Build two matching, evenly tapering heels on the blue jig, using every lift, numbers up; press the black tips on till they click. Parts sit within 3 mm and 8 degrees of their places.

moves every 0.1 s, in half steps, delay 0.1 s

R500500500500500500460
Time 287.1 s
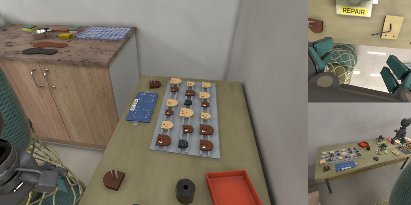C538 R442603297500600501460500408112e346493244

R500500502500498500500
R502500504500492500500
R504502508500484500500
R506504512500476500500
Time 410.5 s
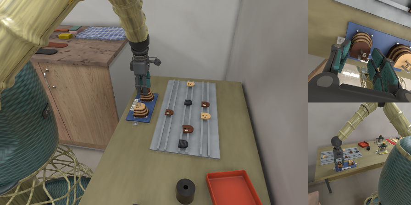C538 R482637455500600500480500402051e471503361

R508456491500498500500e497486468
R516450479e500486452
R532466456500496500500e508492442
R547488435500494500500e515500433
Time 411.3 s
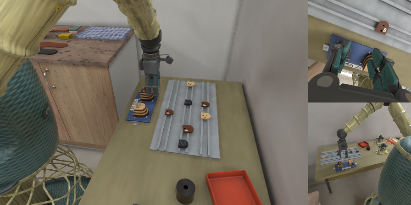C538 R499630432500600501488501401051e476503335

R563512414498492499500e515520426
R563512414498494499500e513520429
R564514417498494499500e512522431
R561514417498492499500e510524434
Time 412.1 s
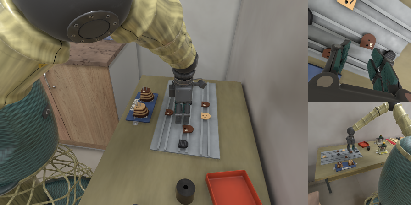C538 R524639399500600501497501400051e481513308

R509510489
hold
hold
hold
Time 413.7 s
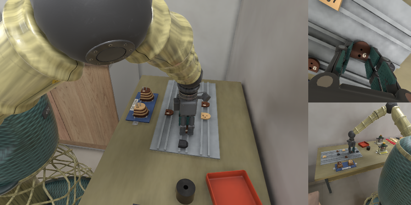C538 R525648398500600500498500400040e485517309

hold
R500500500500500500494
hold
R500498500
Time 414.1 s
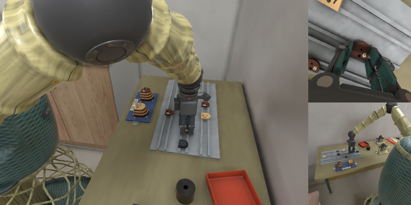C538 R525648398500600500498500400040e485517309

R499488502
R499474502e492490493
R494454503e485482489
R485440510500502500500e479472493
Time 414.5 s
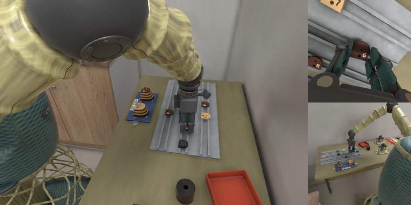C538 R525642398500600500498500400040e483514308

R466440524500506500500e476464505
R446452538500508500500e475460520
R433468549500508500500e476460534
R424476556500510500500e479464545
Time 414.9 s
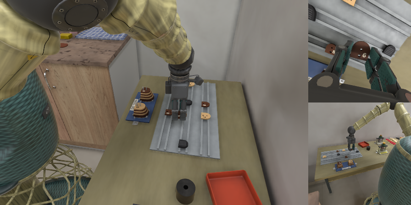C538 R512631407501600500492500400040e477506312

R420480556499512502500e479464548
R420482556499510502500e476466551
R422482557502510501500e474468550
R424484553502510501500e475468548
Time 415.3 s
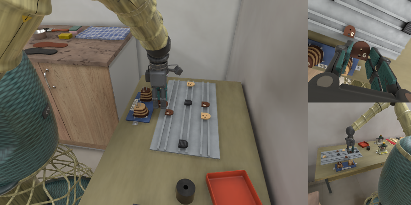C538 R494627419501600500483500401040e471498323

R429492544502508501500e480474544
R438502531e482482536
R455506518500502500500e489490524
R470504508
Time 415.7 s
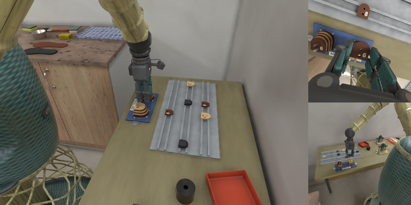C538 R483627425501600500480500402040e467493332

R486502504
hold
hold
hold
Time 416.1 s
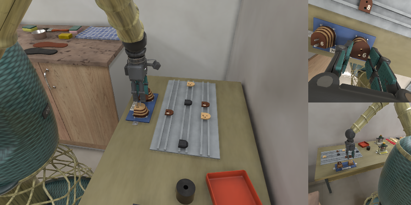C538 R481627426501600500480500402040e467492333

R493502500
R486506504
R481508505
R479510504
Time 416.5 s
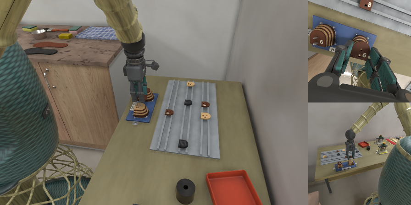C538 R478628426501600500480500402040e466492335

R484512504501502503500
R492514502
R497514501500500500500
R497512501
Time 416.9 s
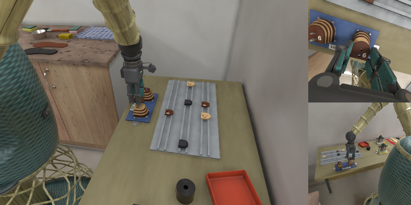C538 R476632426500600500479500402040e466492337

R499510502
R500510500
R500512500
R500512500e508508502
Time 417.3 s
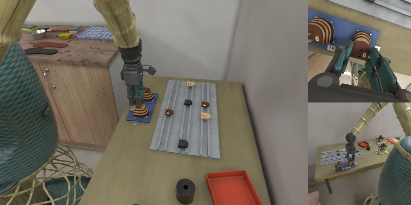C538 R476634427500600500480500402040e466493339

R500518500
R500522500
R499518502
R500512500
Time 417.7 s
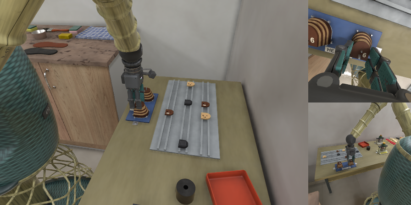C538 R476638427500600500479500402040e468494341

R500506500
hold
hold
R500502500500500500511
hold
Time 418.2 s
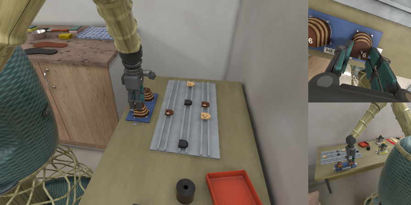C538 R476638427500600500479500402040e468495341

hold
hold
R499492502
R499480502
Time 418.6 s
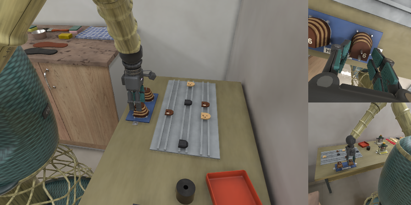C538 R476638427500600500479500402051e468494341

R504464505e495492476
R513450510e495492472
R530454524500500500497e502500485
R551474543e516518512
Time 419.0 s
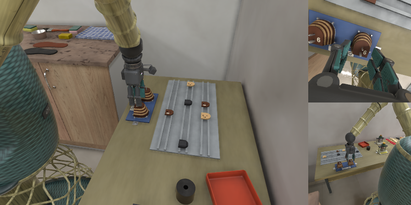C538 R478630428500600500479500402051e467493337

R568496558e531534531
R578508565e535544543
R580510566e535548548
R579510568e533550551
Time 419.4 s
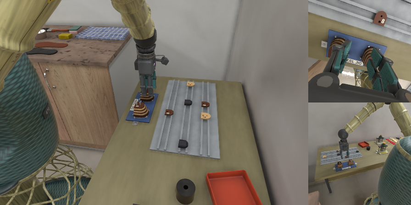C538 R494629441500600500480500402048e475503346

R580510569e532550553
R580512569e528552555
R583512568e527556557
R581512567e525560558
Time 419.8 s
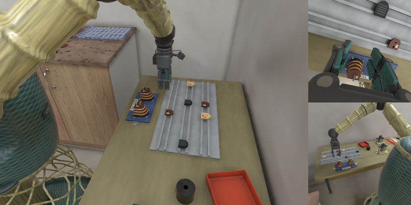C538 R513632458499600500480500402048e481515357

R581512567e521562560
R580514569e518566565
R576518564e516568565
R568526558e512568560
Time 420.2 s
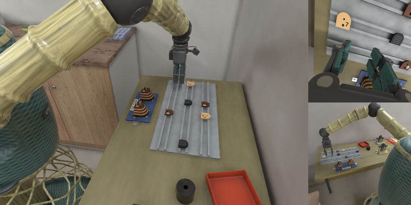C538 R531635473499600500480500402048e486530371

R552528541e508556546
R533522526e506540533
R517514514
R506506506
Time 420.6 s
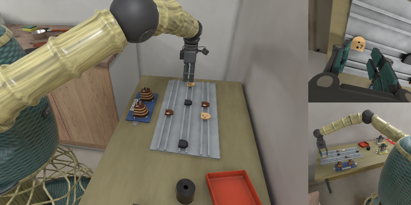C538 R539640480499600500480500402048e487540379

hold
hold
hold
R500510500
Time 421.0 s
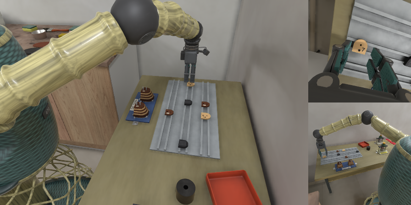C538 R539640480500600500480500402048e487540379

R499520502
R499528502
R500528500
R500524500
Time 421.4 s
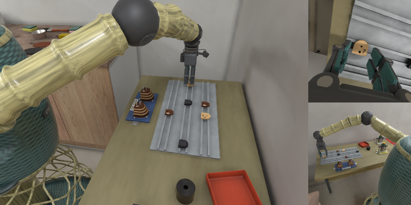C538 R539645480500600500480500402048e488542380

R500516500
R500508500
R500502500500500500485
hold
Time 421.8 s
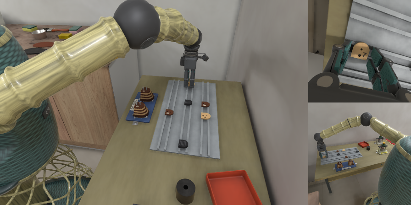C538 R539648480500600500480500402045e488543381

R500500500
hold
hold
R500486500500500500494
R498470499e499488495
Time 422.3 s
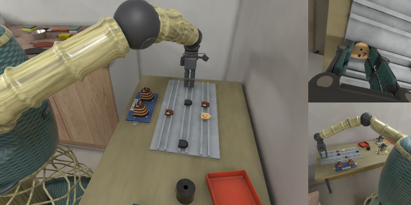C538 R539647480500600500480500402037e488543380

R490448494e496470484
R477436487e491452476
R453442473e486434464
R429458459e484426452
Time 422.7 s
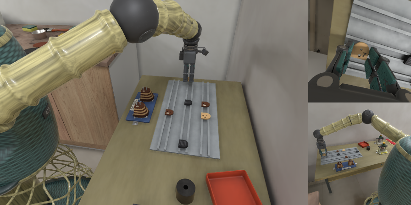C538 R536636478501600501480501402037e486532375

R415470451e482426446
R411478447e480432447
R410482448e476436449
R407482449e474438453
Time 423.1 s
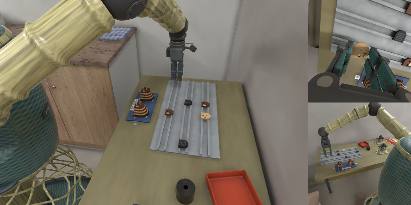C538 R515629466501600501480501402037e481516363

R408482447e471440454
R408484447499498502500e469446457
R413490462e473456471
R423498477e476466486
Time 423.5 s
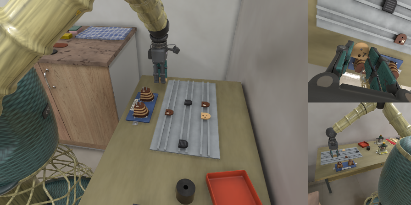C538 R497626456501600501480501402037e474503354

R445506492e484482500
R466508499
R484506500
hold
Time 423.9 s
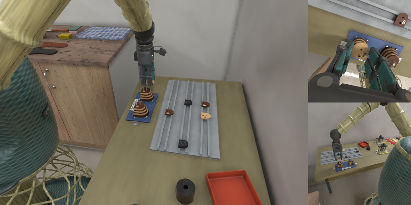C538 R487627454500600500480500402037e471501355

hold
R499500502
hold
hold
R495502501
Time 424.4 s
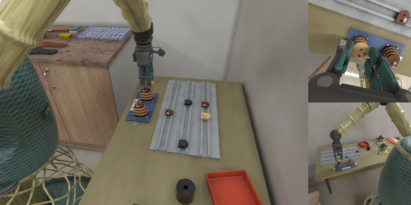C538 R486627454500600500480500402037e471501355

R489504503
R482508503
R479510504
R485512503
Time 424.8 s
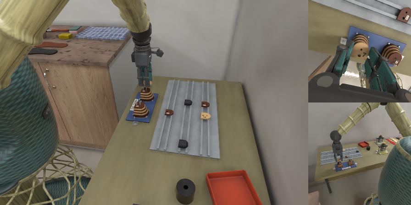C538 R483629455500600500480500402037e470500357

R492512502
R496512502
R499512502
R500512500e509508500
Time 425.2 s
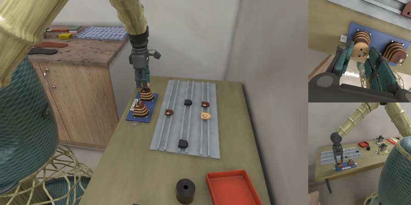C538 R482631455500600500480500402037e470501359

R500510500
R501510498
R498512499
R500516500
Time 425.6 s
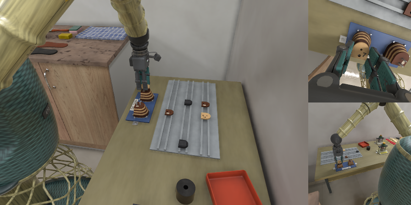C538 R482633455500600500480500402037e471502360

R500514500
R500510500
R500508500
hold
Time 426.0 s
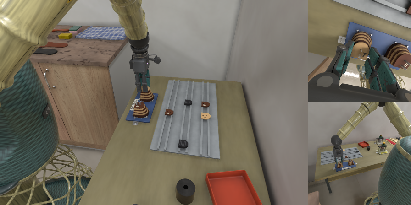C538 R482636455500600500480500402037e471503361

hold
R499500502500500500511
hold
R500500500
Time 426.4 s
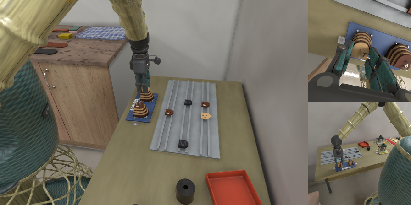C538 R482637455500600500480500402048e471503361

hold
R500498500
R500486500
R503472499
R515460490e499490469
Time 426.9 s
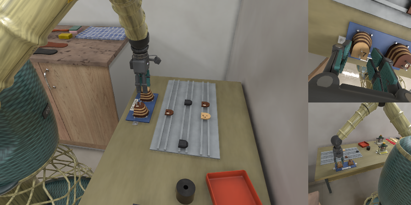C538 R482635455500600500480500402048e471501360

R531458478e506494457
R557476466e516504452
R577496454e526516450
R588510447e531524451
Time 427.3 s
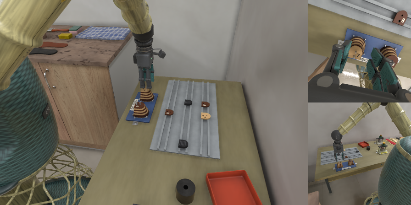C538 R494628448500600500480500402048e474502349

R591512446e530526452
R592512444e529528454
R589512445e526528455
R592512444e525530457
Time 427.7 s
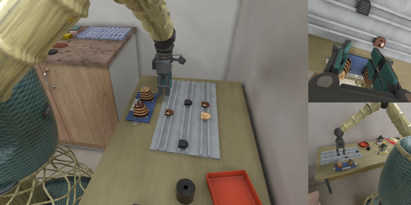C538 R514631436500600500481500402048e481509338

R592512444498502499500e525532461
R591512446e524532463
R588514447e522534466
R581522452e522536473
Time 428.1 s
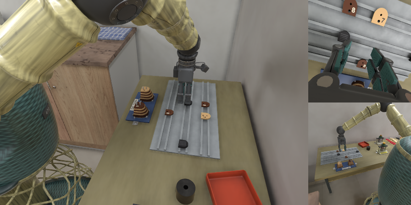C538 R532633425500600500480500402048e486517330

R568528458
R548526472
R528520484
R511510493
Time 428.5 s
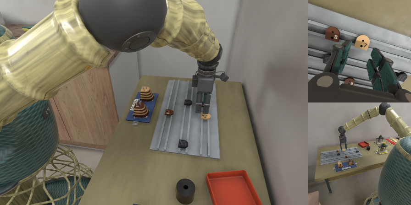C538 R546640417500600500480500402048e490523327

hold
hold
hold
R499500502
